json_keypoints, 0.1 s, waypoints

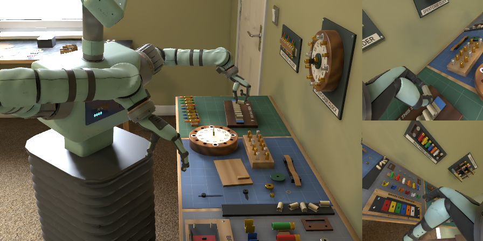R 468 -148 276, 1 0 -100, 99 17 1, 81, tips 13 -10 103, 18 89 104, 3 90 105. L 217 619 112, 13 -28 -95, -91 -42 0, 9, tips 13 -23 104, 13 -52 106, 6 -37 56. Base. Camera 1002 -752 753, -57 70 -42, 78 63 -1
{"right": {"points": [467.0, -147.8, 395.8, 418.3, -156.6, 275.5, 517.4, -139.3, 276.1], "thumb": [12.6, -10.3, 103.3], "index": [17.8, 89.0, 104.3], "middle": [3.4, 89.6, 105.3]}, "left": {"points": [201.1, 652.4, 226.1, 203.9, 612.8, 111.9, 230.1, 624.8, 112.1], "thumb": [12.9, -22.9, 104.2], "index": [13.3, -52.1, 105.5], "middle": [5.8, -36.5, 55.8]}, "base": [0.0, 0.0, 0.000]}

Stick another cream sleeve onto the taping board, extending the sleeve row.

{"right": {"points": [466.9, -148.3, 395.8, 418.2, -157.1, 275.5, 517.3, -139.8, 276.1]}, "left": {"points": [175.9, 676.9, 220.4, 184.9, 640.2, 106.1, 202.5, 649.8, 106.2], "thumb": [13.6, -29.2, 102.8], "index": [13.7, -46.1, 103.8], "middle": [5.7, -36.5, 55.7]}, "base": [-0.1, 0.1, 0.000]}
